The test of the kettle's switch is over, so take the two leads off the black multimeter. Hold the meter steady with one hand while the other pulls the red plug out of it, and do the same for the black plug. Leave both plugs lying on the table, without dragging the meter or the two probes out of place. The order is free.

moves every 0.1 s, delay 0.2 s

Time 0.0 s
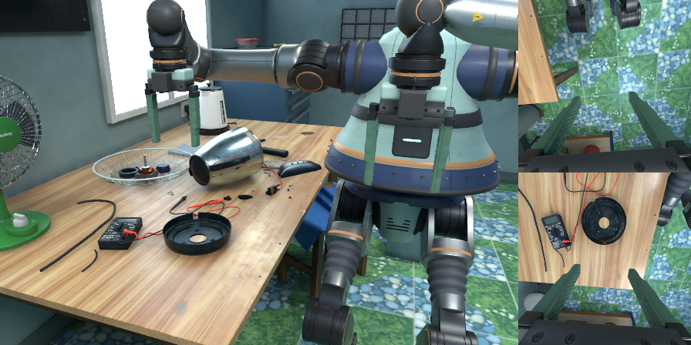C521 R456562441499600500594501466080e460529508 L550561382499600499594500466080e620513376

hold
R500503500 L500503500
R500510500e500509500 L500510500e500509500
R500518500e500518500 L500518500e500518500
R500523500e500523500 L500523500e500523500
R500524500e500523501 L500524500e500523500
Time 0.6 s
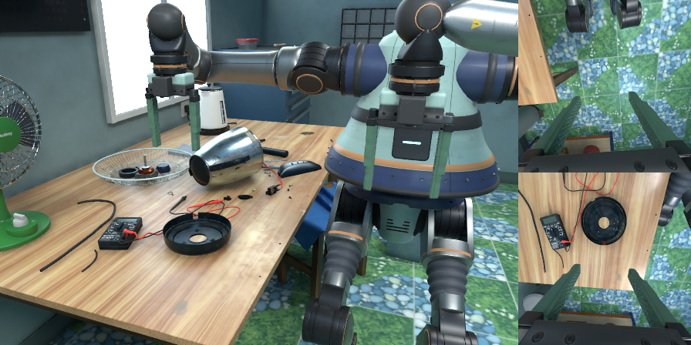C521 R456567441499600500594501466080e460533508 L550566382499600500594500466080e620517376

R500522500e500522500 L500523500e500522500
R500517500e500520499 L500517500e500519500
R500508500e500511499 L500507500e500510501
R500501500 L500501500
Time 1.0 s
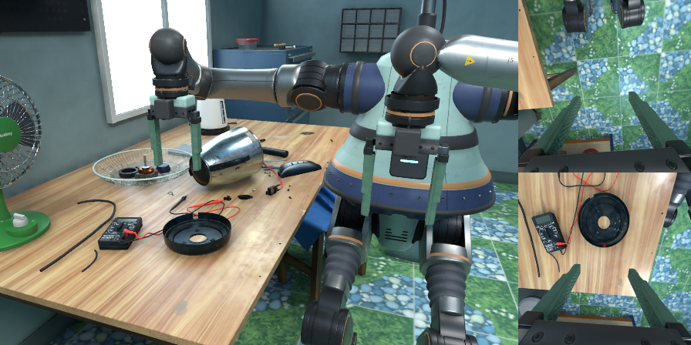C521 R456576441499600500594501466080e460543508 L550576382499600500594500466080e620527376

hold
hold
hold
R491509505496498501500
R480518510491496501500
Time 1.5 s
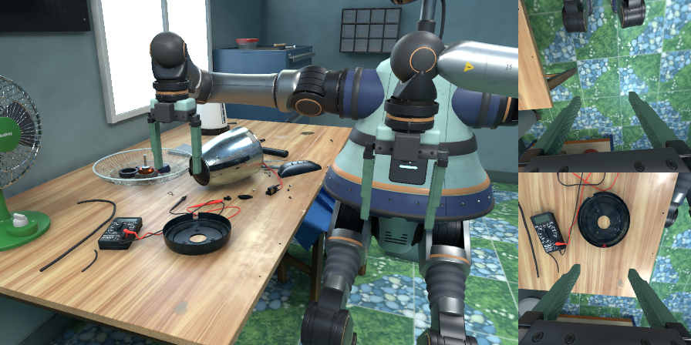C521 R456576441499600500594501466080e460543508 L550576382499600500594500466080e620527377

R470527515485494502500
R462533519482492503500
R459536522480491504500
R459536521480491504500
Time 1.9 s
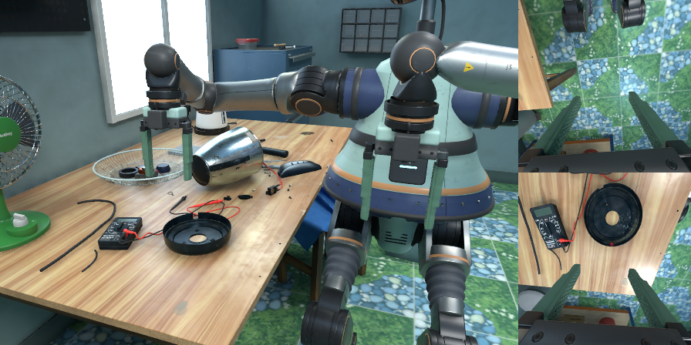C521 R443587447498598479597497475080e467560520 L550576382499600500594501466080e620528376

R458535521480491504500
R458535522480491504500
R460534521480491504500
R463531520482492504500
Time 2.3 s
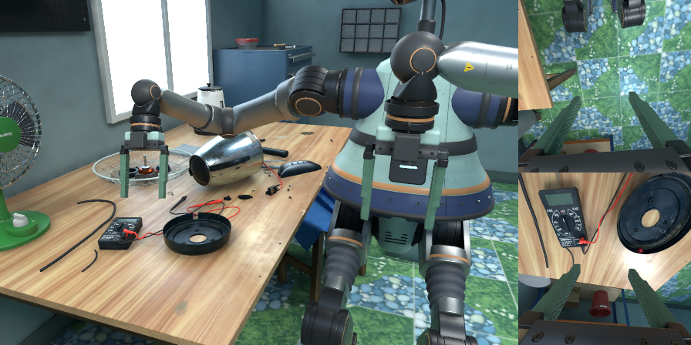C521 R427601456498589454599496488080e479576528 L550576382499600500594501466080e620528376

R471523515486494503500
R480515510491496502500
R490507505496498502500
R497502501
